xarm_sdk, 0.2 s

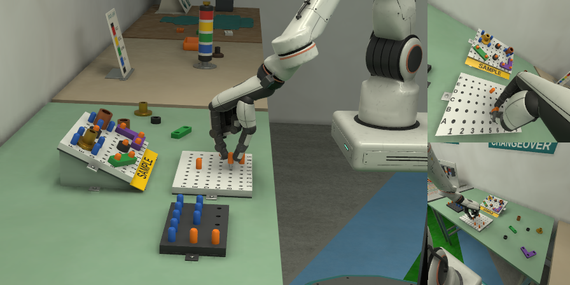R 486 231 61, 0 -1 -100, 88 -48 0, 1, tips 21 51 176, 23 81 178, 10 64 89, -15 61 80, -31 59 72. Camera 595 1799 591, -4 -95 -31, -100 3 3
arm.set_servo_cartesian([486.4, 231.4, 60.8, -180.0, 0.4, 61.3])
arm.set_gripper_position(5)
arm.move_thumb(21.1, 50.6, 176.4)
arm.move_index(22.6, 81.2, 178.0)
arm.move_middle(9.7, 64.0, 88.8)
arm.move_ring(-14.7, 61.0, 79.7)
arm.move_little(-31.1, 59.2, 72.3)

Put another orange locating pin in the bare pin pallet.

arm.set_servo_cartesian([485.9, 232.1, 58.5, -180.0, 0.4, 61.3])
arm.set_gripper_position(0)
arm.move_thumb(22.0, 58.6, 174.2)
arm.move_index(23.4, 73.8, 175.7)
arm.move_middle(9.7, 64.0, 88.6)
arm.move_ring(-15.0, 61.5, 79.3)
arm.move_little(-30.1, 58.6, 72.8)
